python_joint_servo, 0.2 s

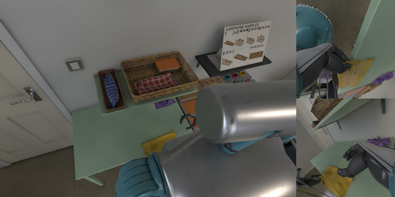R joints -2 37 -25 74 126 -54 -41, 306 -184 160, -29 87 -41, 95 32 0, 44, tips 15 18 124, 21 76 126, 4 76 125. L joints -10 22 -58 58 44 24 156, 211 106 0, 79 -61 0, 3 4 100, 0, tips 17 -42 123, 21 -56 124, 5 -49 125. Torso joints 479. Base. Camera -12 260 1095, 53 -24 -81, -33 -94 6
right.servo_j([-0.038, 0.654, -0.435, 1.292, 2.204, -0.935, -0.713])
right.gripper.move(0.044)
right.move_thumb(0.015, 0.018, 0.124)
right.move_index(0.021, 0.076, 0.126)
right.move_middle(0.004, 0.076, 0.125)
left.servo_j([-0.181, 0.377, -1.016, 1.013, 0.763, 0.415, 2.715])
left.gripper.move(0.000)
left.move_thumb(0.017, -0.042, 0.123)
left.move_index(0.021, -0.056, 0.124)
left.move_middle(0.005, -0.049, 0.125)
torso.move(0.479)
base.move(0.000, 0.000, 0.000)

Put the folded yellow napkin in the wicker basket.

left.servo_j([-0.209, 0.397, -0.971, 1.078, 0.755, 0.364, 2.627])
left.move_thumb(0.018, -0.061, 0.113)
left.move_index(0.020, -0.044, 0.119)
left.move_middle(0.005, -0.041, 0.120)
